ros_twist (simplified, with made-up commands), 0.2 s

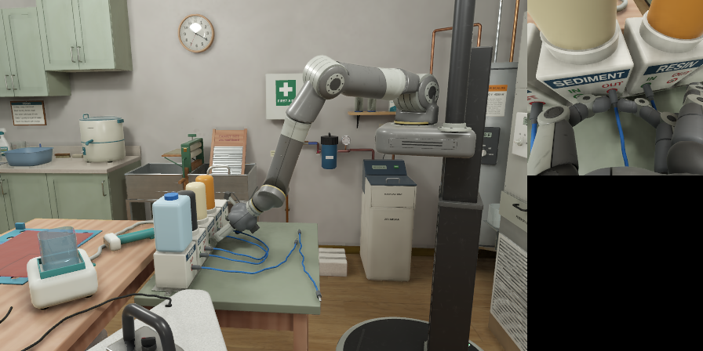R 665 297 772, 76 3 -65, 5 -100 2, 8, tips 0 -19 158, 30 119 162, 0 13 156, -30 115 165. Camera -15 1428 1276, 40 -89 -21, -92 -40 -2

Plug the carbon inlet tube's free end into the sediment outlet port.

twist: {linear: {x: 0.005, y: -0.001, z: -0.002}, angular: {x: 0.00, y: 0.00, z: 0.00}}
gripper: {position: 0.000}
thumb: {thumb_x: 0.000, thumb_y: 0.012, thumb_z: -0.005}
index: {index_x: 0.000, index_y: -0.006, index_z: 0.004}
middle: {middle_x: 0.000, middle_y: -0.011, middle_z: -0.007}
ring: {ring_x: 0.000, ring_y: -0.016, ring_z: 0.011}
